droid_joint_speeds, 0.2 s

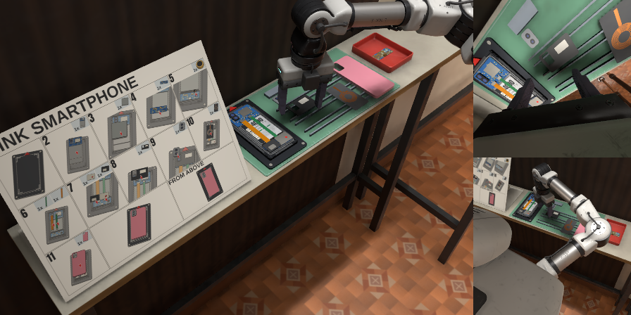R joints 32 101 -79 102 -76 98 -87, 696 173 45, 0 0 -100, -36 -93 0, 76. Torso joints 556. Base. Camera 95 782 783, 55 -40 -74, -58 -81 1

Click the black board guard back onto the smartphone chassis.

[0.12, -0.14, 0.03, -0.14, -0.12, 0.08, -1.48, 0.31, 0.000, 0.000, 0.000, 0.00]
